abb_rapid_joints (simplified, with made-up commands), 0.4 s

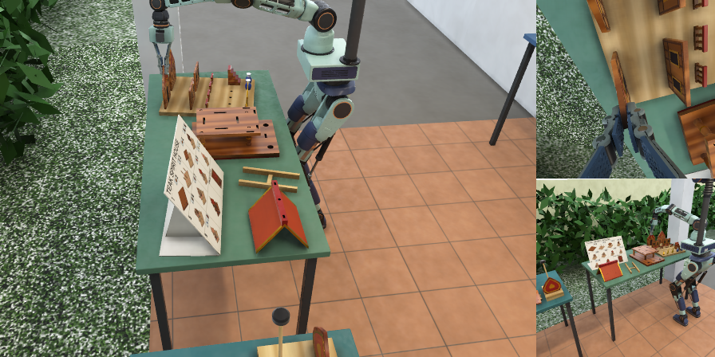R joints -9 68 -39 46 49 78 77, 714 -2 924, 3 21 -98, -99 16 0, 7. Torso joints 373. Base. Camera 590 1979 1903, -14 -76 -63, -99 15 4
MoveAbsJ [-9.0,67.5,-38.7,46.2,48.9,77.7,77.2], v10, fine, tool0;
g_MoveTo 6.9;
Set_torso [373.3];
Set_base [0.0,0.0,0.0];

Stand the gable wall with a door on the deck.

MoveAbsJ [-9.1,64.9,-39.1,45.6,47.7,80.4,78.4], v100, fine, tool0;
g_MoveTo 0.0;
Set_base [0.1,0.0,0.0];
